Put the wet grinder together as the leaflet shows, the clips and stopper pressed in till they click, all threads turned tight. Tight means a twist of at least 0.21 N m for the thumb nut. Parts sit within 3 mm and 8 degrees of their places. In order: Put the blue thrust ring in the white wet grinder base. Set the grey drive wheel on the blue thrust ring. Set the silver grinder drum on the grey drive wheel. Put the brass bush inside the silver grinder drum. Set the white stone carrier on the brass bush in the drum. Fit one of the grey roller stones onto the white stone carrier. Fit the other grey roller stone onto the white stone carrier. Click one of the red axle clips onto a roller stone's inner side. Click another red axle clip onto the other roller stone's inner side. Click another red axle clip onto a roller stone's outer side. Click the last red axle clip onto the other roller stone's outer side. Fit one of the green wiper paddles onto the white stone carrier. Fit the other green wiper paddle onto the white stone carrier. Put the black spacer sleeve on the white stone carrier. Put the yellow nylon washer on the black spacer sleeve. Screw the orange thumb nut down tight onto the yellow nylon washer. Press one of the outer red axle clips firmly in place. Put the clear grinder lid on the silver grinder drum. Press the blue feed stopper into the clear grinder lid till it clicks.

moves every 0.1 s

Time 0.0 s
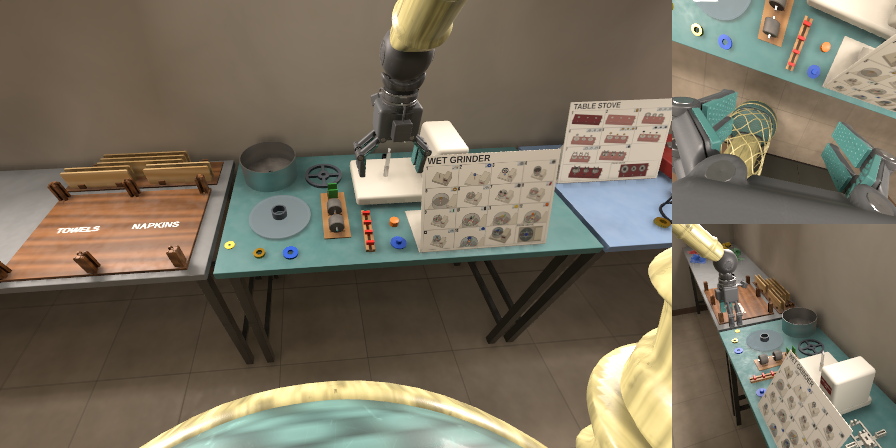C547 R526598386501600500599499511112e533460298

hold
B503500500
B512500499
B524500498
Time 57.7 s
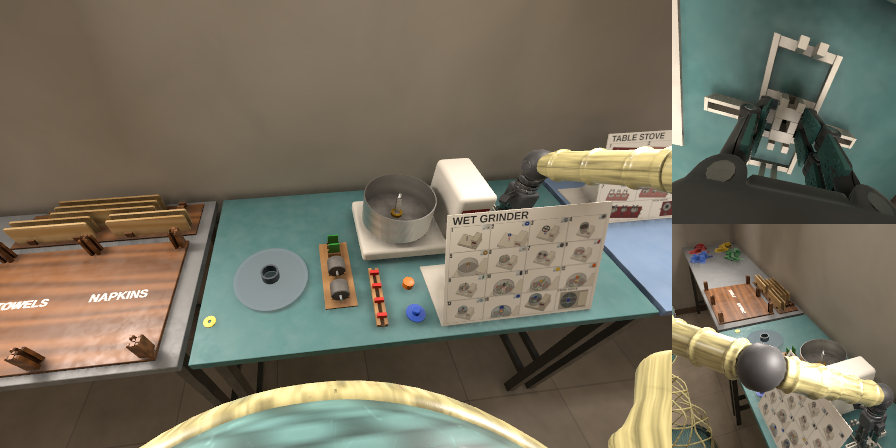C547 R639684429500600500488500599042e649563326

hold
hold
R499499500500500500478
hold
hold
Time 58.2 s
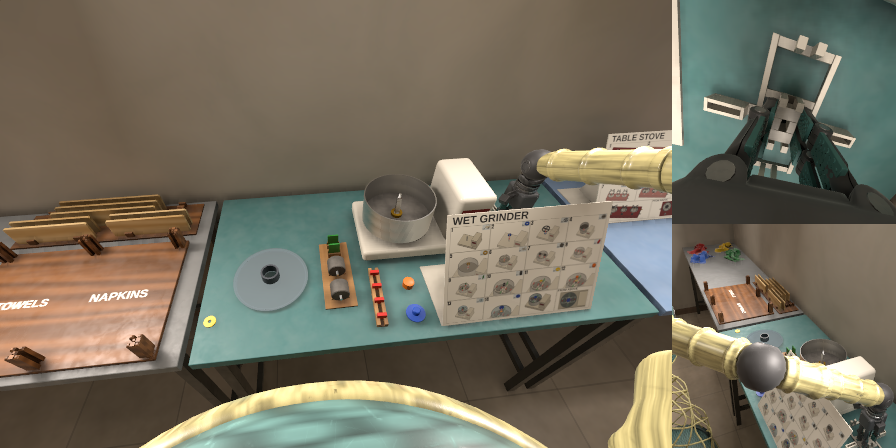C547 R639684429500600500488500599028e649564327

hold
R499495499
R499488500e504498495
R499474500
R499457499
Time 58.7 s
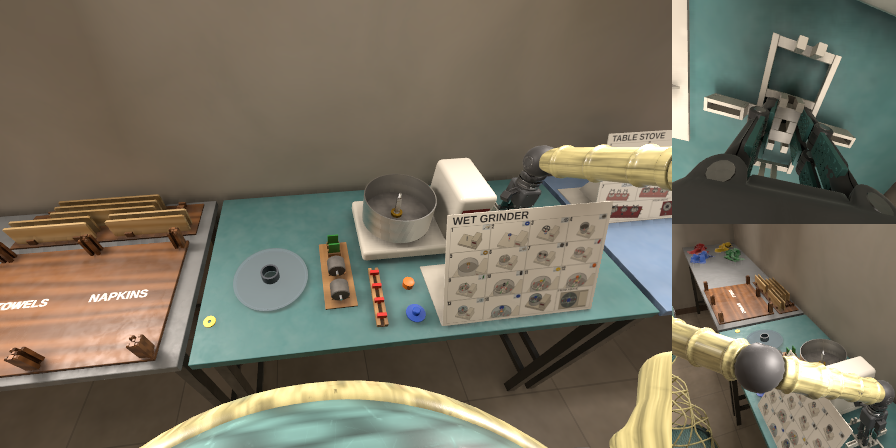C547 R639679429500600500488500599028e650562324

R499444500
R498437500e508477484
R497434500e507478485
R496434500e505478486
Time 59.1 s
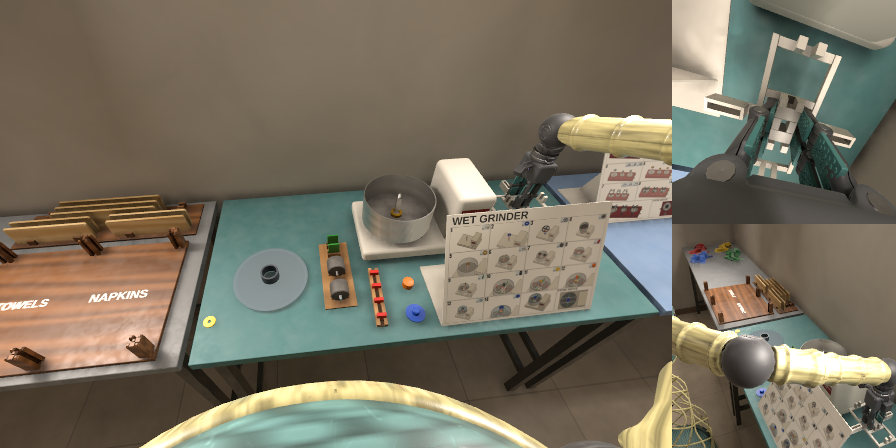C547 R638654429500600501488499599028e653552317

R490435499e502477489
R482437499e500478492
R469445498e496478497
R455456497e492479502
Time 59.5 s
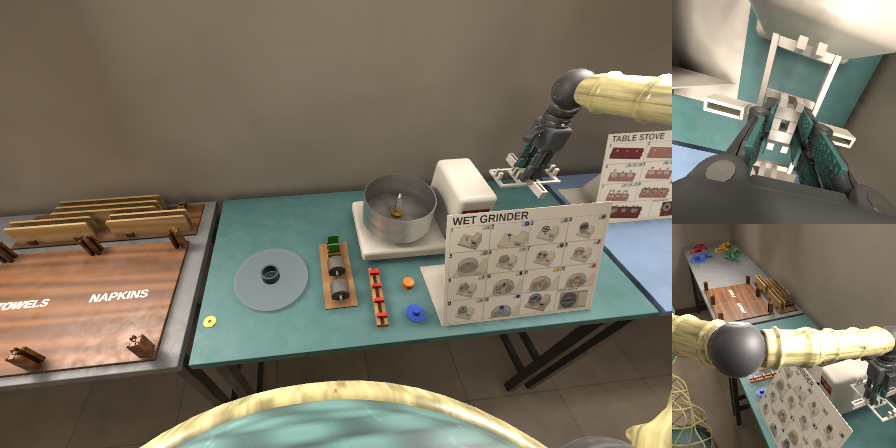C547 R631628429500600501488499599028e654542313

R444471497e489482507
R437485497e486485512
R434495496e483486515
R434500495e481488517
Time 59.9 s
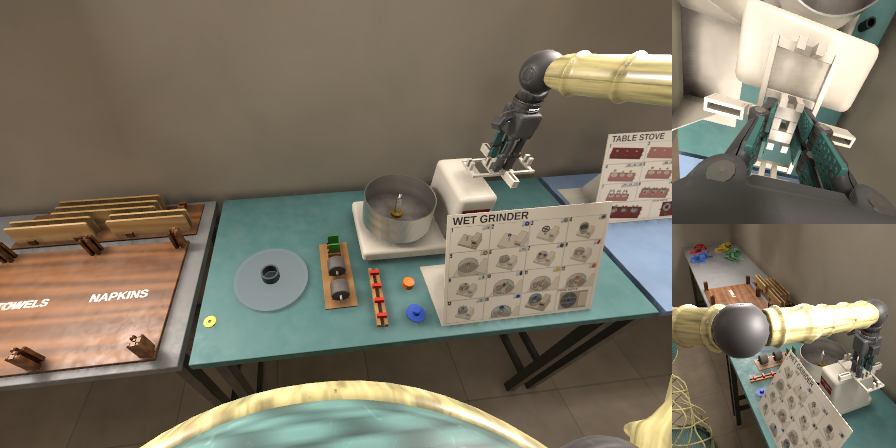C547 R606621427501600500488500599028e648535317

R434500495e479488519
R434500495e477488520
R434499495e475488521
R434500495e473489522
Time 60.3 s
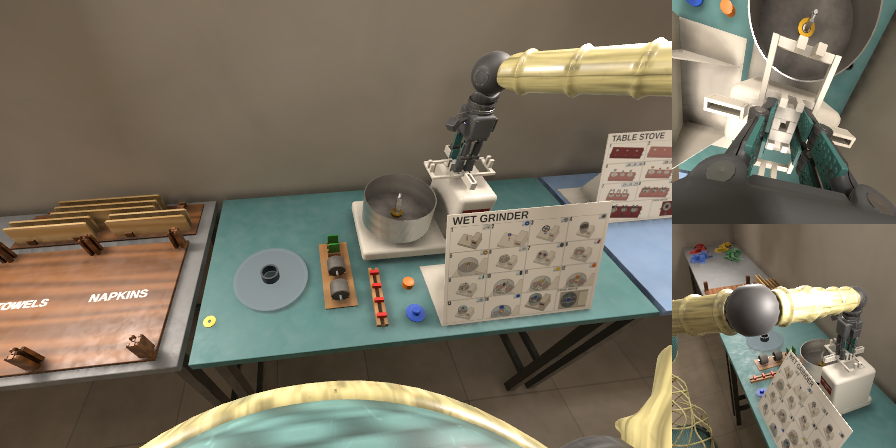C547 R579621425501600500488500599028e638530326

R435505495e470491524
R437512496e469494525
R445522496e470500525
R457532497e475507523
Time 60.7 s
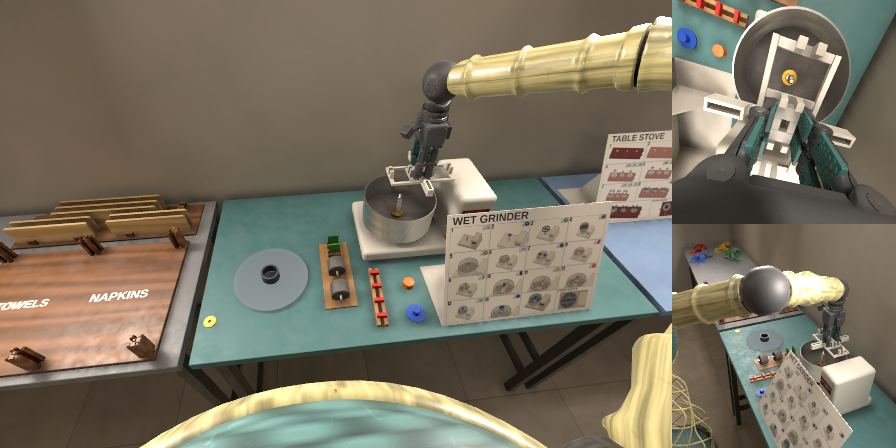C547 R553626423501600500488500599028e625527337

R471535497
R485527499
R495515500
R499505499
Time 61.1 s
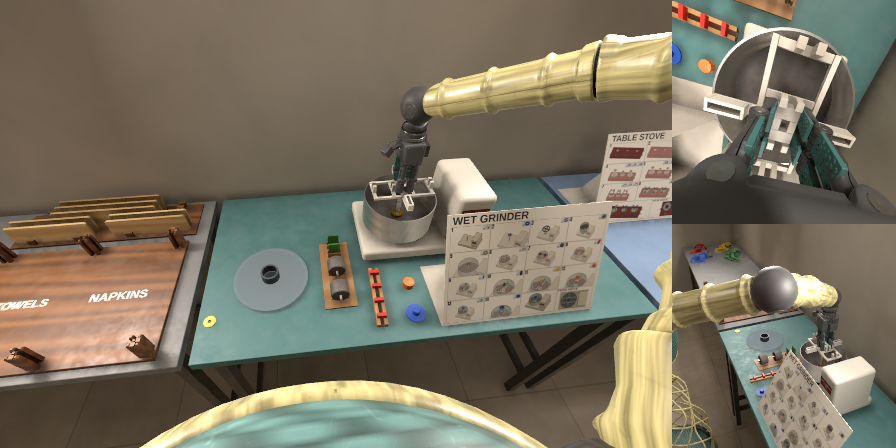C547 R544638422500600500488500599028e619530342

hold
hold
hold
hold
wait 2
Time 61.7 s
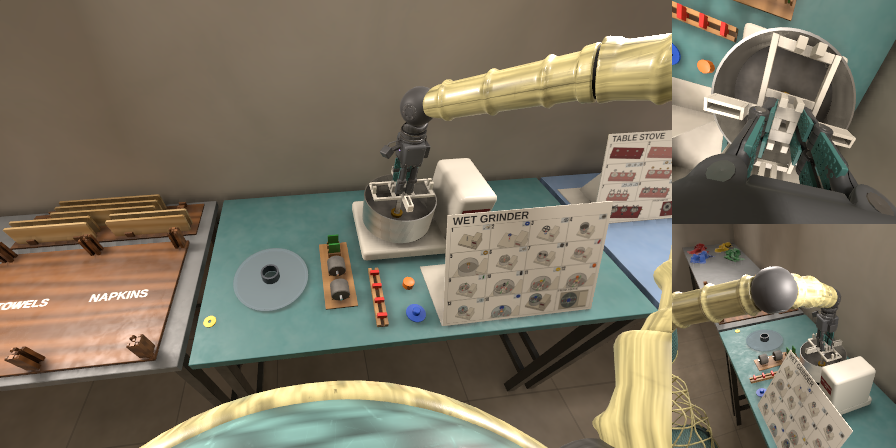C547 R544638422500600500488500599028e619530343

hold
hold
R500501500
R500503500
R500504499
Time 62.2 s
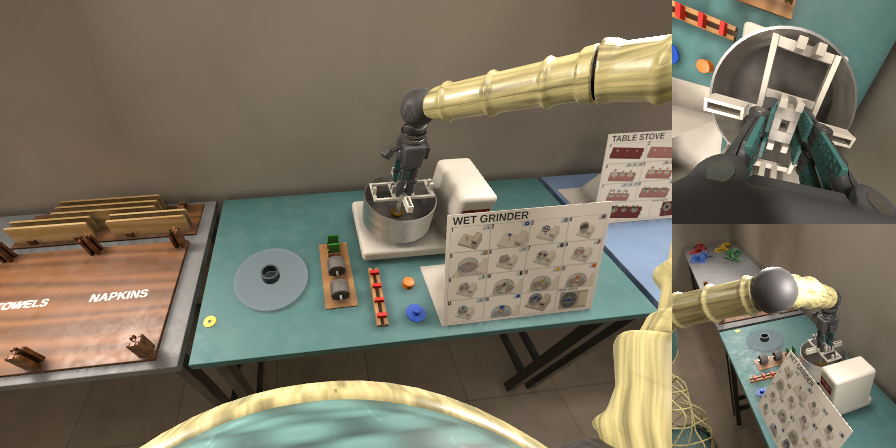C547 R545639423500600500488500599028e619531343

R499505499
R499505499
R500504500
R500504500
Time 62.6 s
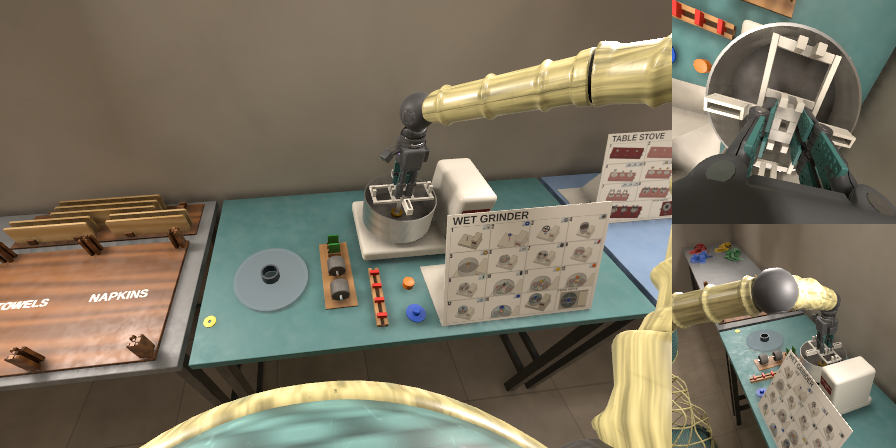C547 R545642423500600500488500599028e619531343

R499504499
R499504499
R499504499
R499504500
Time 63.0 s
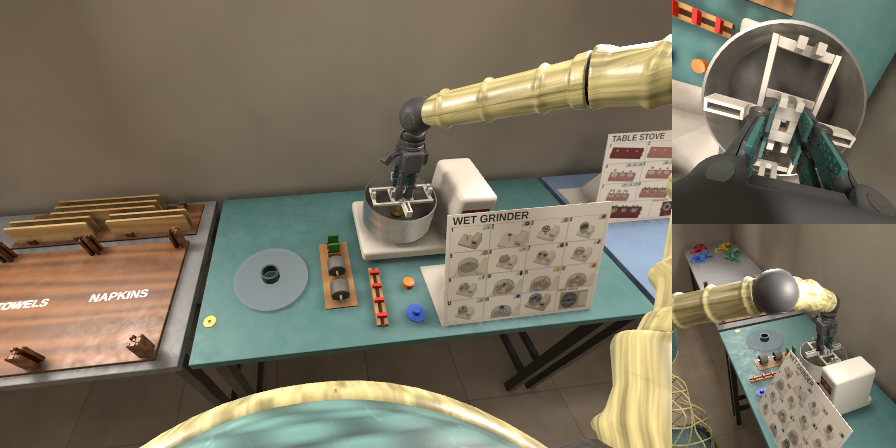C547 R545644422500600500488500599028e618532344

R499504500e502506501
R500504500e502506501
R500504499
R500504499
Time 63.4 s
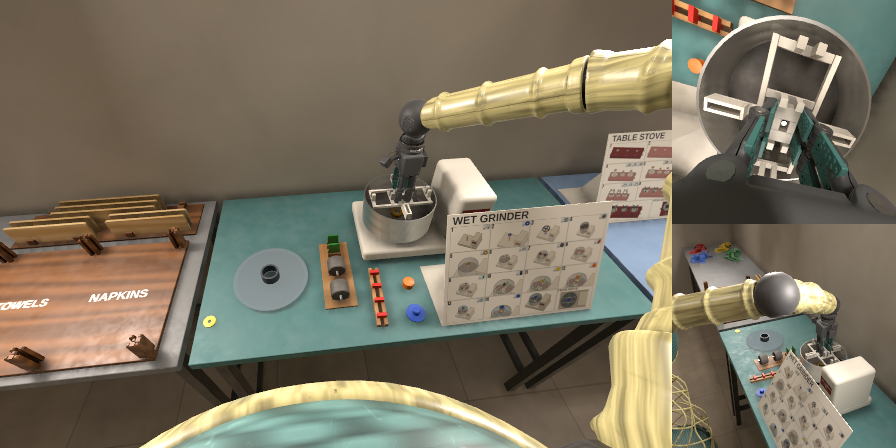C547 R544646422500600500488500599028e618534344

R499503499
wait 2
R500499500
hold
R500502500
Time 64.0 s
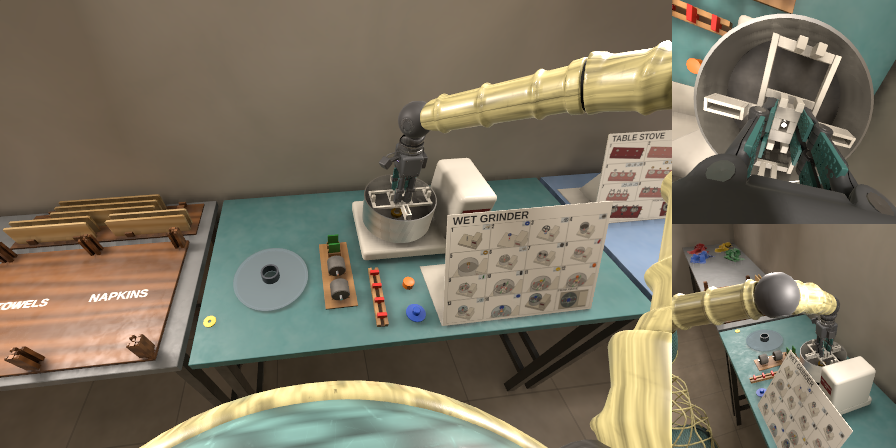C547 R545647422500600500488500599028e618534345

R500508499
R500514499
R500519500
R499521500
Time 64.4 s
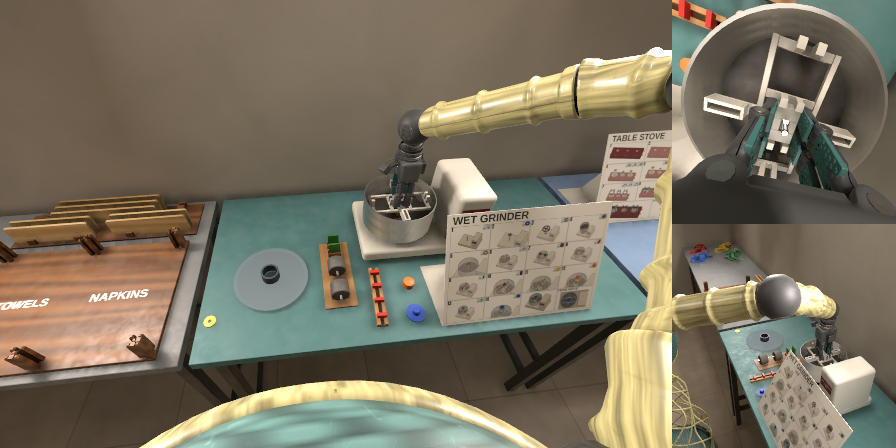C547 R545652422500600500488500599028e617537346

R499520500
R500516499e499509504
R500510499e501507502
R500504500e501504501
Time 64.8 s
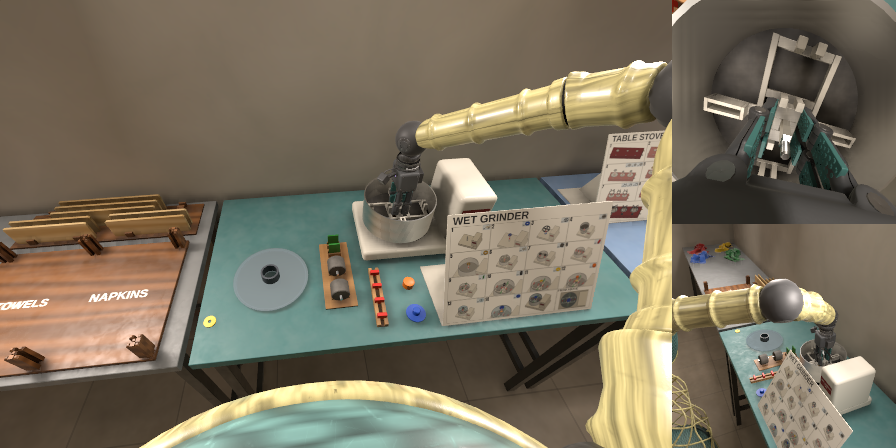C547 R545660422500600500488500599028e616540348

R500501500
hold
hold
R500501500500500500534
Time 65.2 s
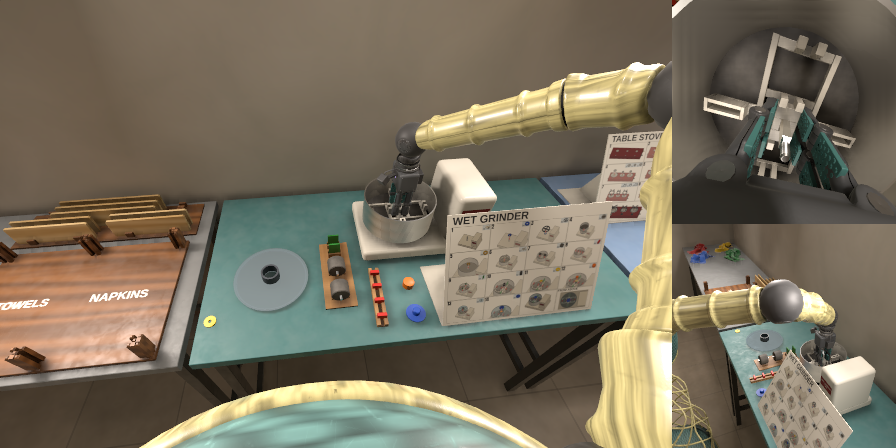C547 R545660422500600500488500599029e617541348

hold
hold
hold
R499495499
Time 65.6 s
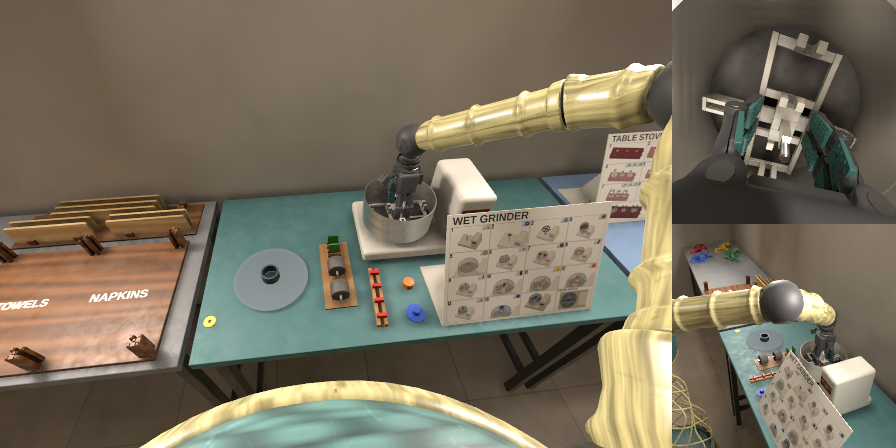C547 R545660422500600500488500599062e616541348

R499488499
R499478500
R499469500
R497462499500501500500e505485491
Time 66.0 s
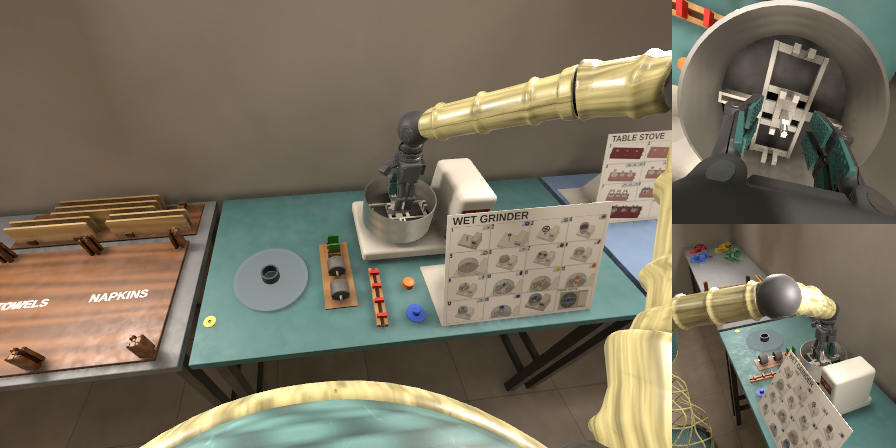C547 R545650422500600500488500599062e617536346

R494461495499503500500
R486468488499510500500
R473480477498522500500
R463492468497531500500e483481502
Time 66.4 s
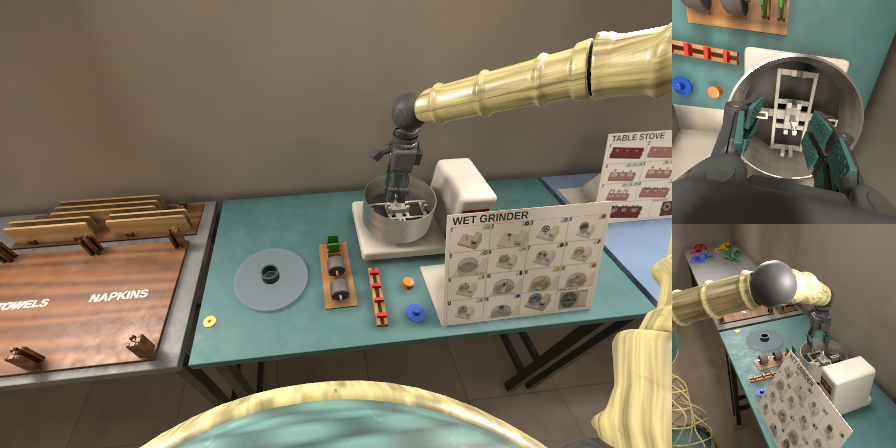C547 R538639417500600499505501600062e616528343

R459499465496534501500e480484504
R458503464496535501500e478484505
R459504464497535501500
R459506465497535502500
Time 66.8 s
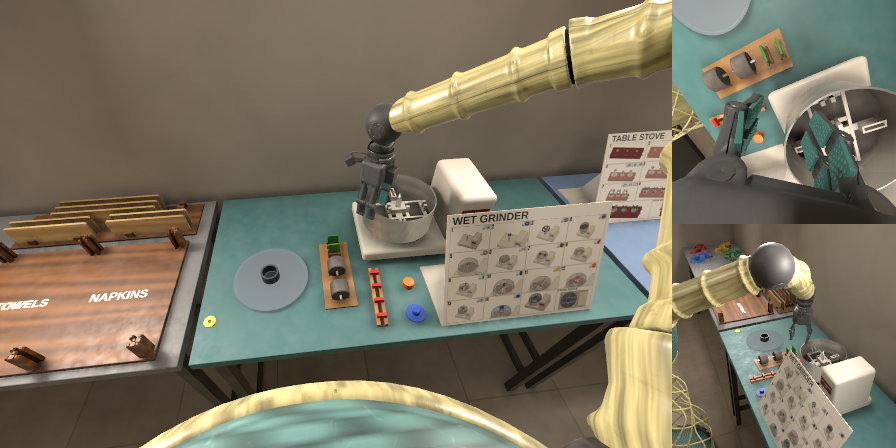C547 R519640400497600496559505580062e606520345

R460512466497535503500e473486506
R463522468497535503500e471491509
R468532473498535503500e466495511
R473539478498534503500
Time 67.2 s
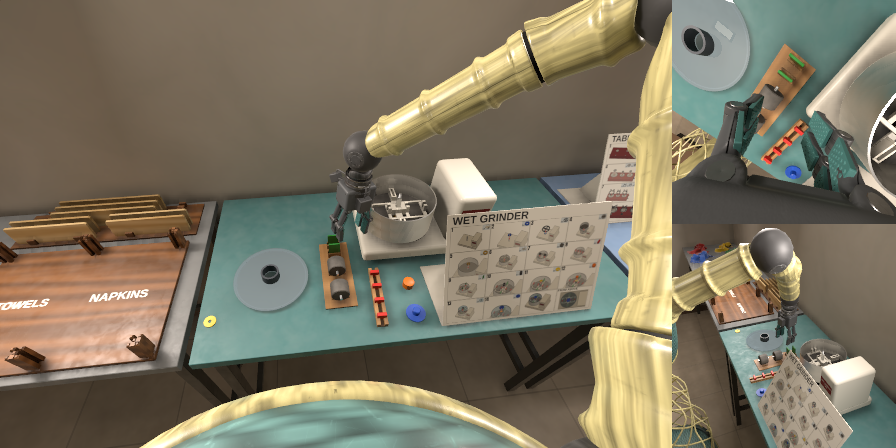C547 R505650387491600496591510540062e593514349

R477540481498532503500
R483535485499525503500
R489526490500512502500e476504509
R494515494500503501500e489506507
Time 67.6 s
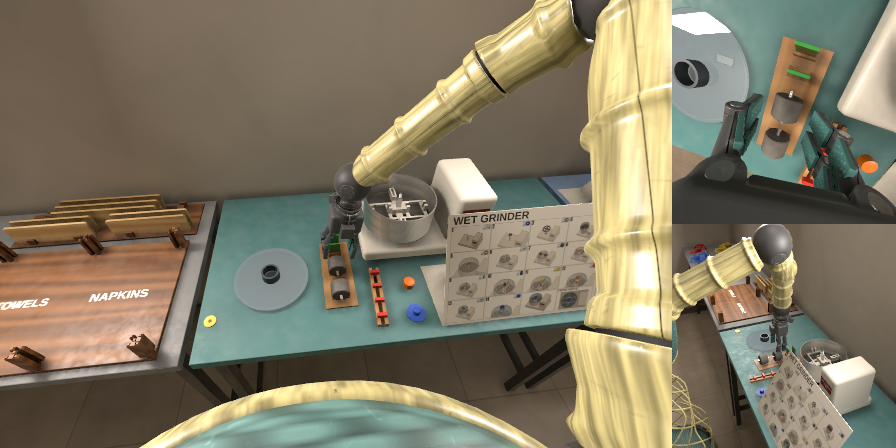C547 R499664382487599498598513512062e578514353

R498506498e496503503
Re499501501
hold
R500500499
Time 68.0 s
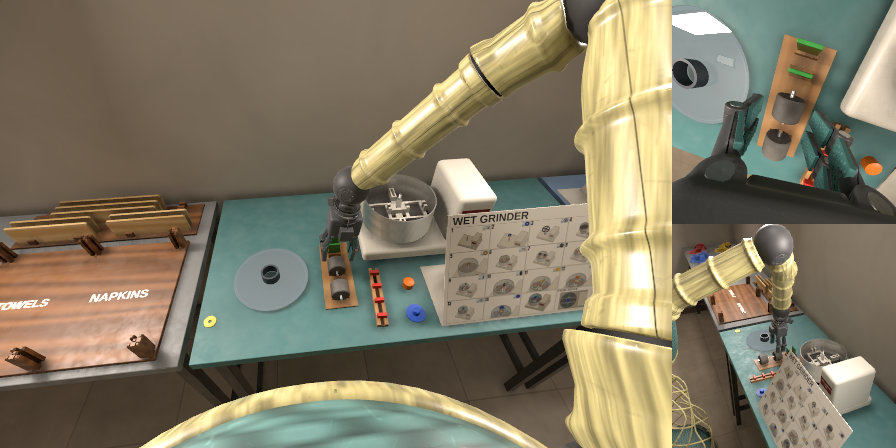C547 R498665382487599498598513512062e577516354

hold
R500500500
hold
hold
hold
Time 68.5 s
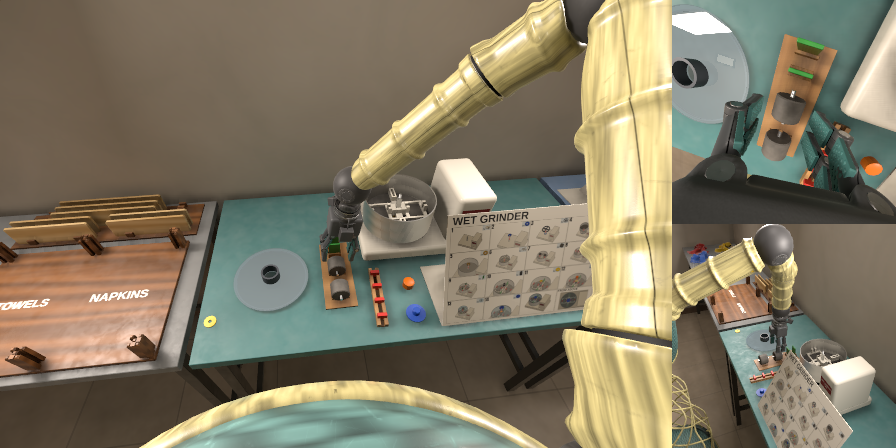C547 R498665382487599498598513512062e576516354

R500506500500500500506
R499513501
R499519501500499500500
R499520501e493513508
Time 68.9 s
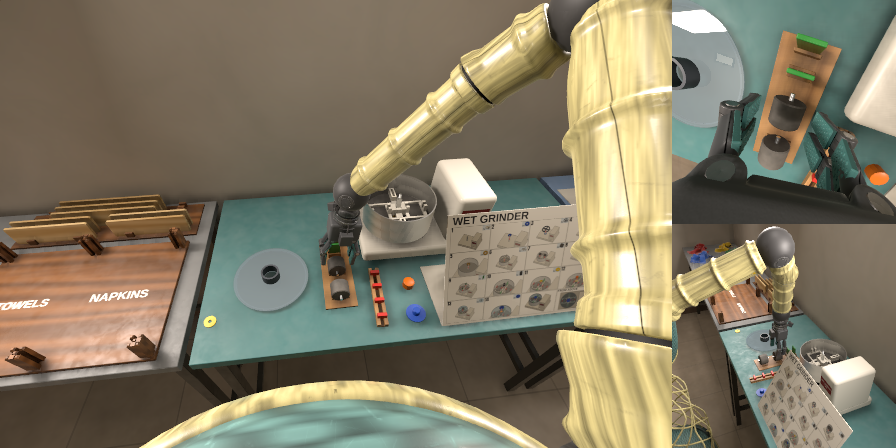C547 R498671382487599498598513513068e574518356

R499520501e493512507
R500518500e491510506
R500516500e492510506
R500513499e494508505
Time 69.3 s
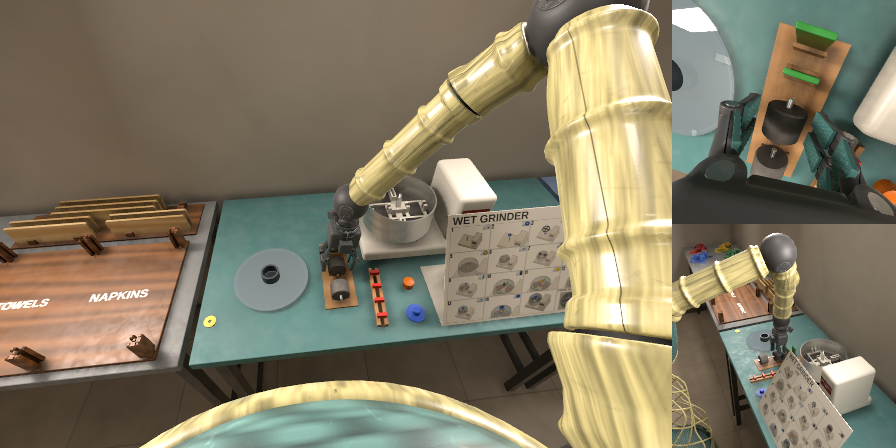C547 R498678382487599498598513513068e571523359

R500508499e496503502
Re498502501
hold
hold
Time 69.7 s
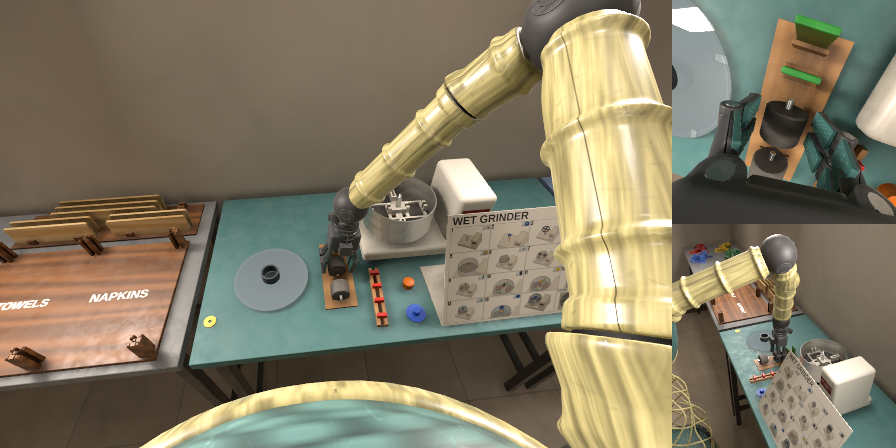C547 R498680382487599498598513513068e570525360

R500500500500500500475
hold
hold
hold
R499498500
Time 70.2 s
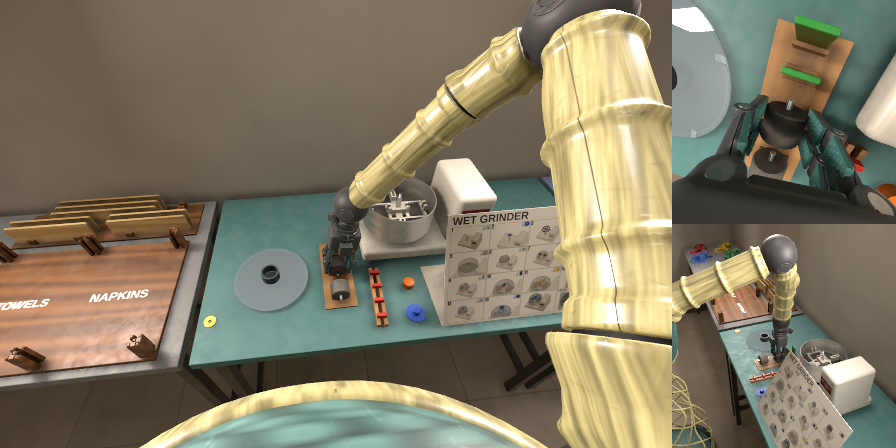C547 R498680382487599498598513513051e570525360

R499492500
R500483500500498499500
R501469501501490499500
R502456502501481499500e532488487
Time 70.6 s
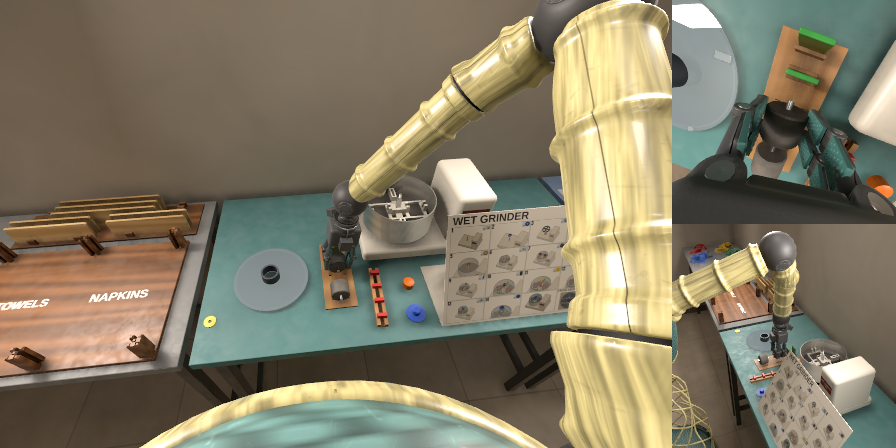C547 R498673382488599498597512519051e573521357

R505449505501473498500e539492486
R510447510501468497500e539493485
R514450516501467497500e536495486
R518454522502466498500e534498487
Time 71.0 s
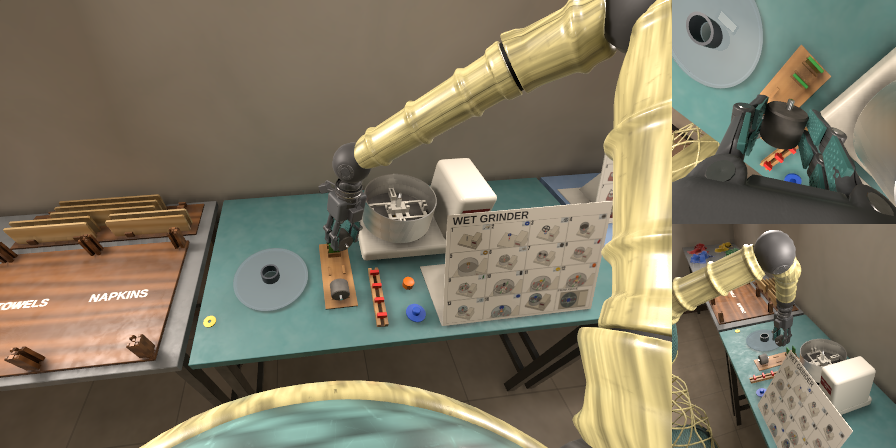C547 R501654385492600495584509554051e589517351

R524461528502466498500e531502489
R528467533502466498500e528506491
R531474537503466498500e526510493
R533482540503466499500
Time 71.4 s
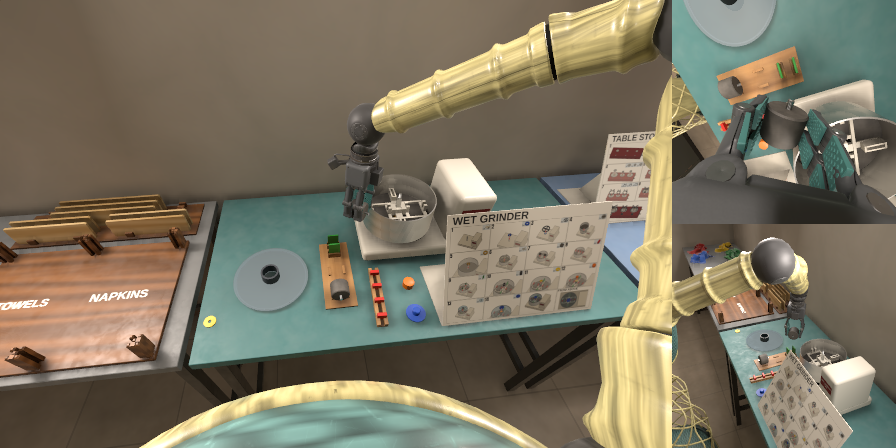C547 R511638398497600495547505588051e602519347

R535490541504466499500
R535498541504467499500
R530508535503474499500e513521503
R523516528502483500500e510522505
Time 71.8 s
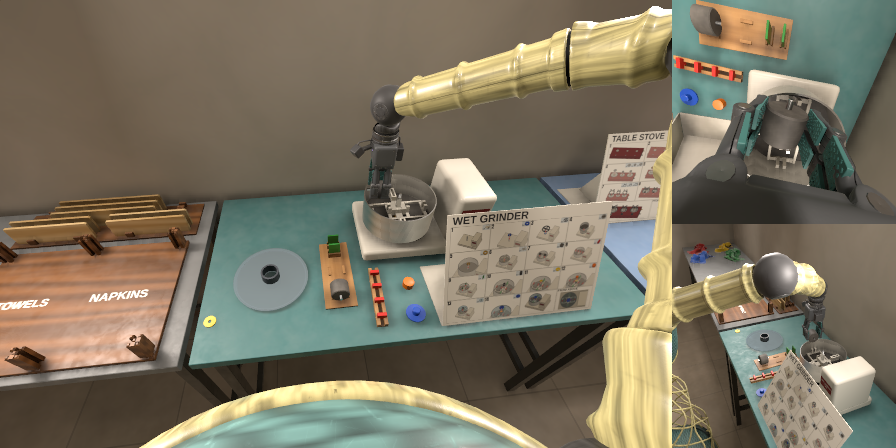C547 R527636417500600499496501600051e610527347

R513523516502491500500e503518506
R504524505e498512506
R499522499e496510506
R498517498
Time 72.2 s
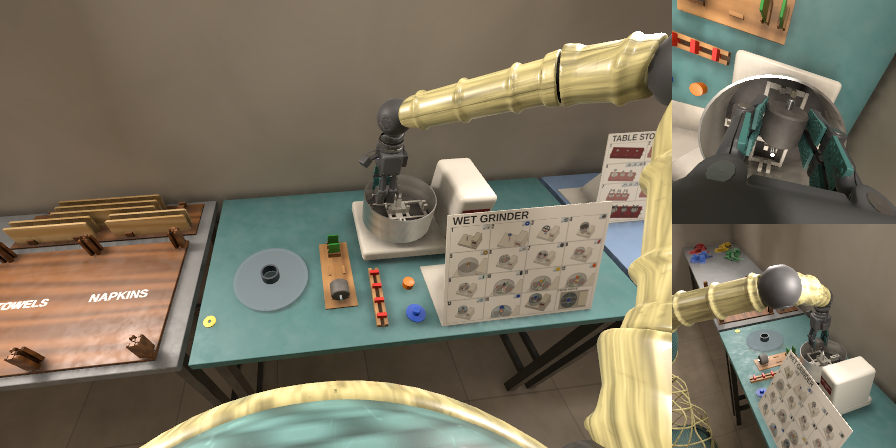C547 R531645421500600500488500599051e610533349

R499510499
hold
hold
hold
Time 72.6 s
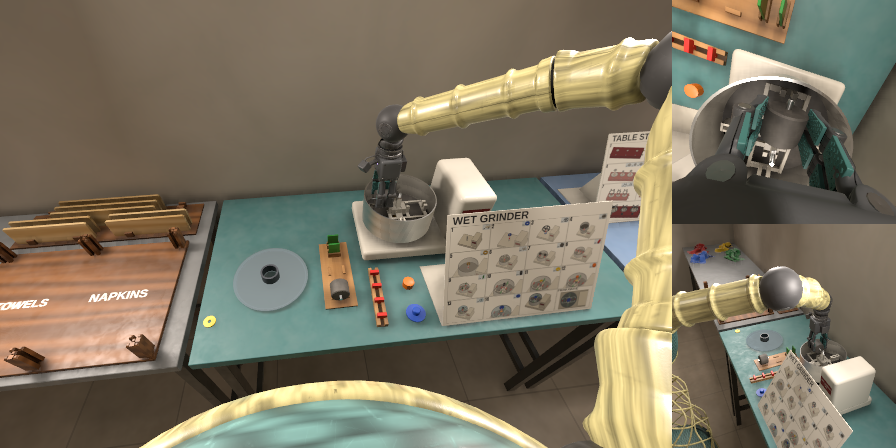C547 R531648421500600500488500599051e610534350

hold
hold
hold
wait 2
R499504499
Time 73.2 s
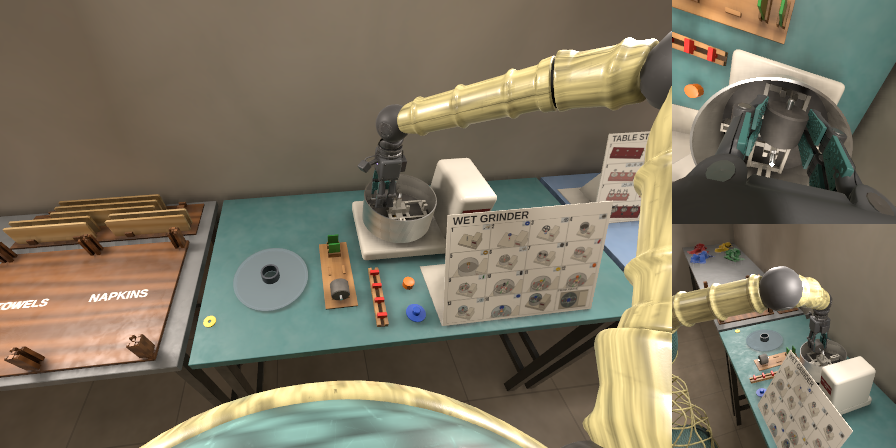C547 R531648421500600500488499599051e610534350

R499510499
R500515499
R500516499
R499516499e498511505
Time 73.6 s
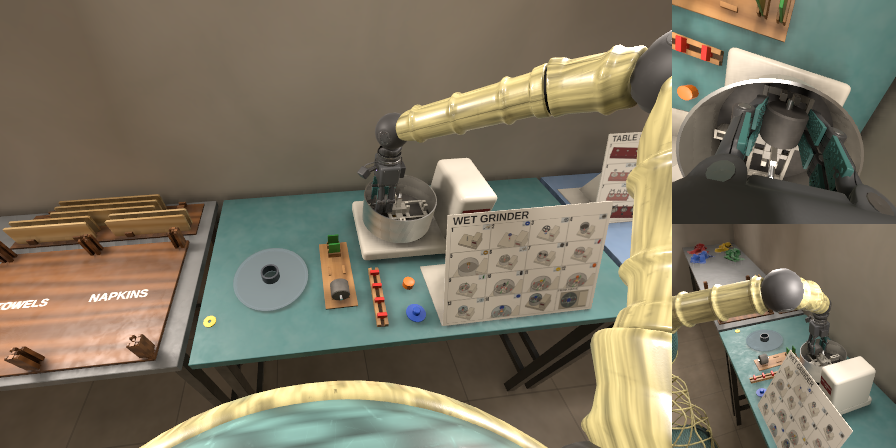C547 R531654420500600500488500599051e609536351

R499515499
R500511499
R500506500
hold
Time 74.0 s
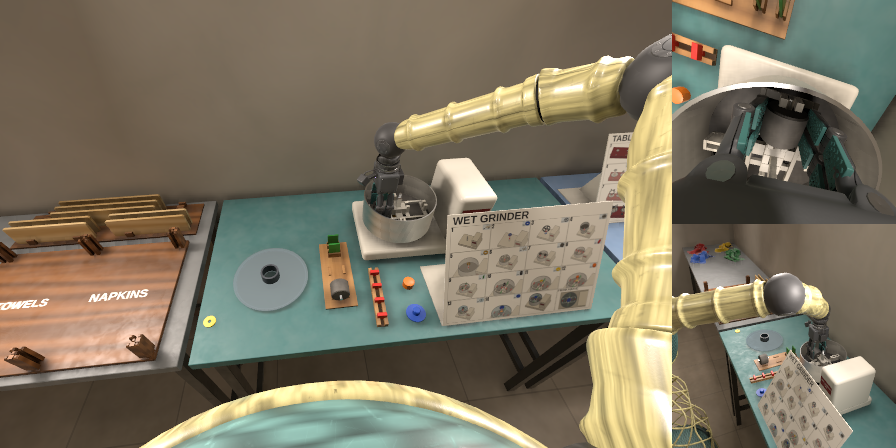C547 R531659420500600500488500599051e608539352

hold
R499500499500500500517
hold
hold
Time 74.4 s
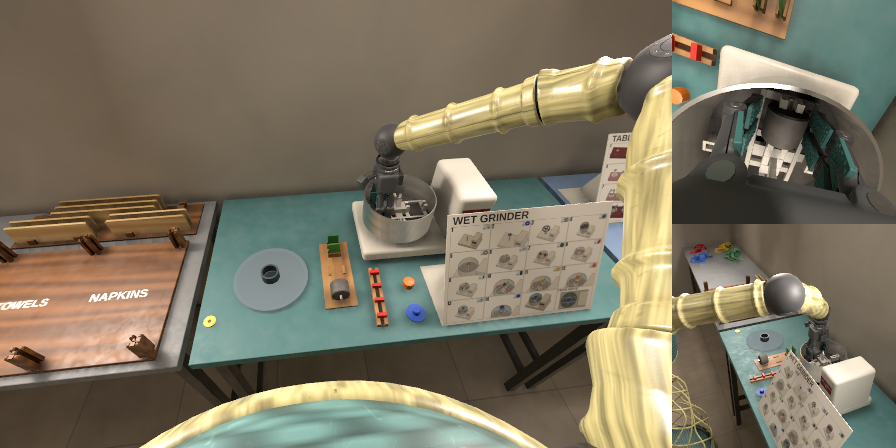C547 R530660420500600500488500599069e608540353

R500499500
R500498500
R500493500
R500485500
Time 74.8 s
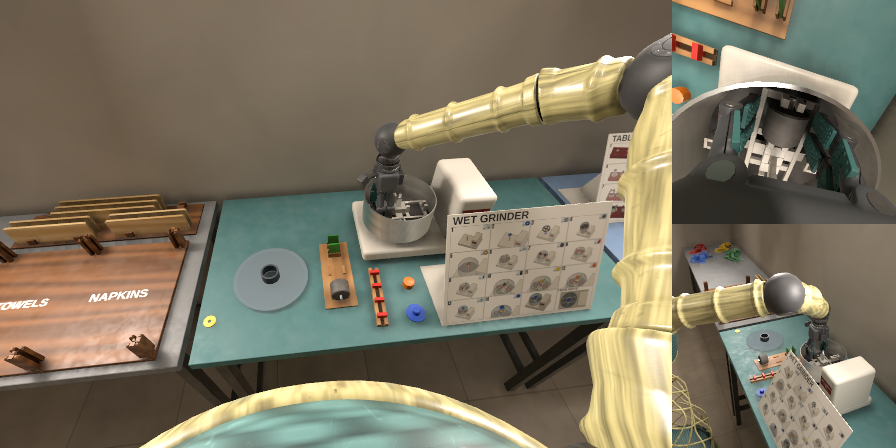C547 R531658421500600500488500599068e608539352

R499475499
R499467499e506486492
R499463500e507485491
R499464498499501500500e505484491
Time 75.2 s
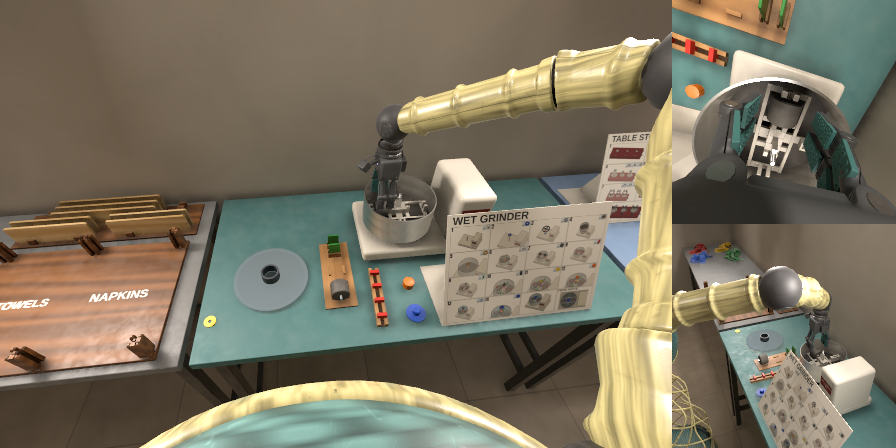C547 R531646421500600501488499599068e611533349

R492469489499508500500e500481492
R483476476498516500500e496479493
R478487464497524500500e493480494
R477499457497530500500e492482495
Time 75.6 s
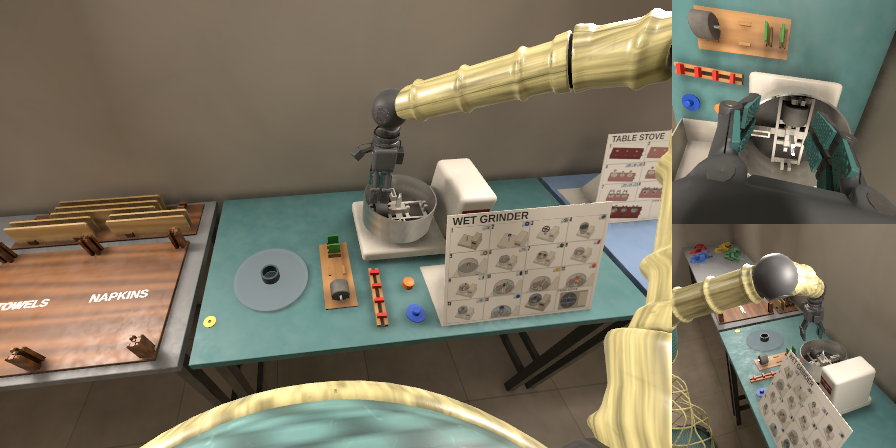C547 R525636411499600498510502599068e610524346

R477508455497532500500e490484497
R478513456496533501500e489486499
R478517456496533502500e487489501
R478520457497533502500e485489502
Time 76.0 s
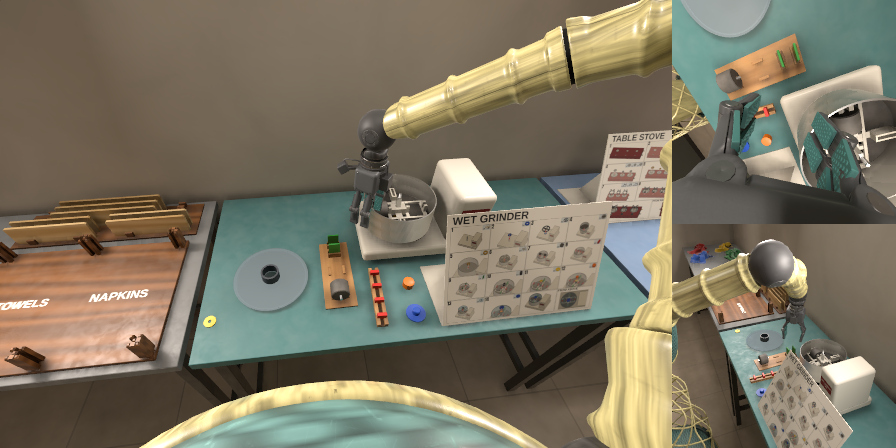C547 R517640395497600496550505586068e605518345

R479523459497532502500e481490504
R479525461497532502500e477490505
R479528462498533503500e471490506
R480529464498532503500e465489507
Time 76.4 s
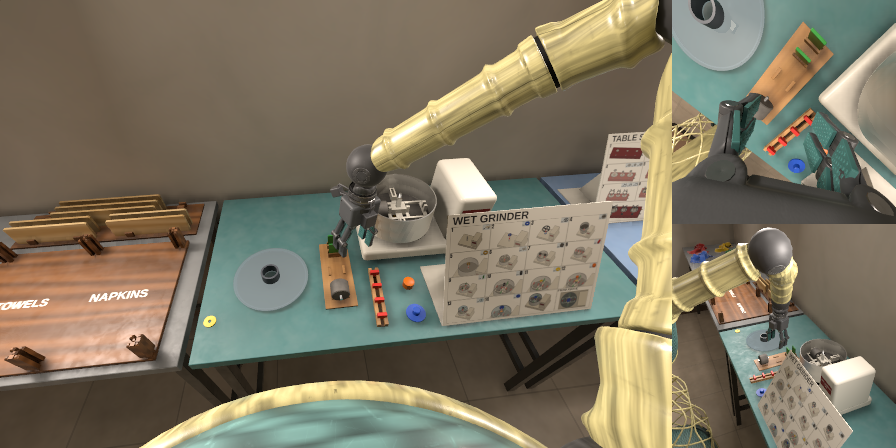C547 R507652375491600496588510547068e594513347

R483529467498529503500e459489508
R485527472499525502500e456490508
R490522481499515501500e464495507
R494515489e477500506
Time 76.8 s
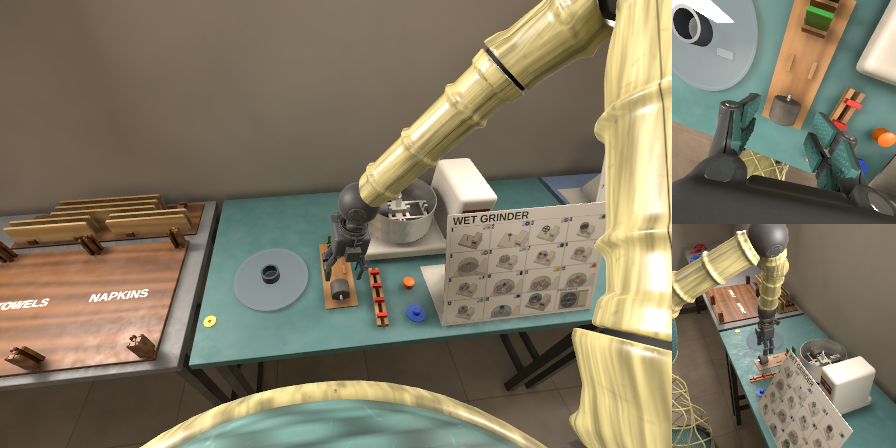C547 R501663364488599498598512515068e576509350

R498508495e491503504
hold
hold
hold
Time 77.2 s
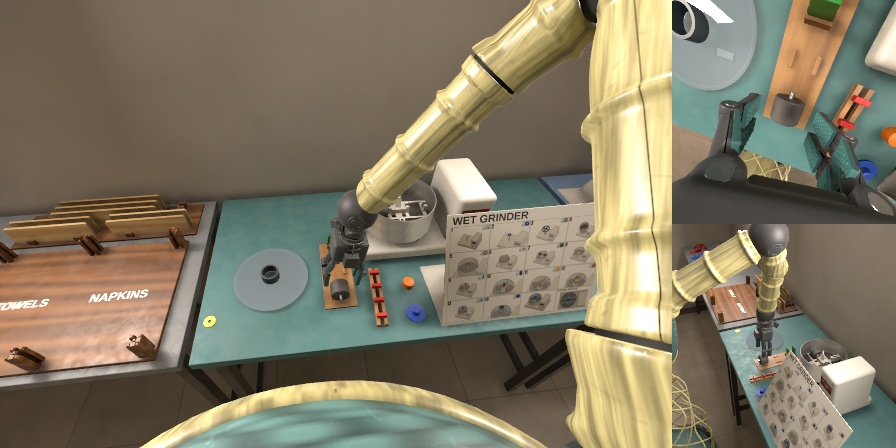C547 R500666362487599498598513513068e574509351

hold
hold
hold
hold
hold
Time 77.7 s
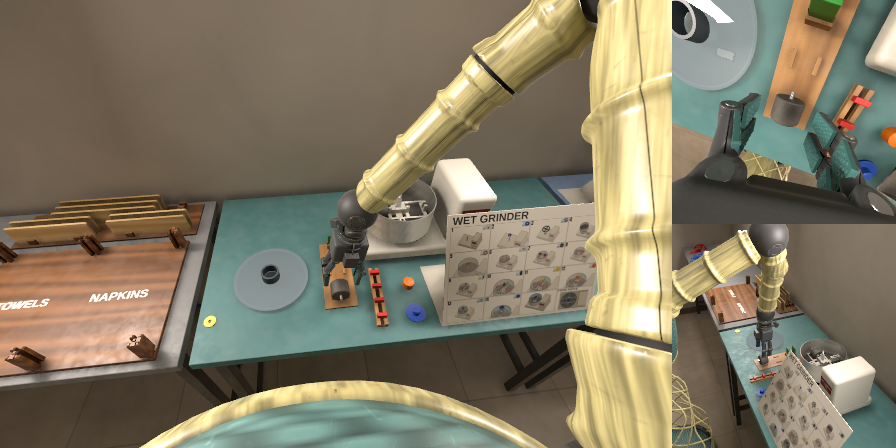C547 R500666363487599498598513513068e574509351

R499506500
R499512500
R500517499
R500519499e486510508
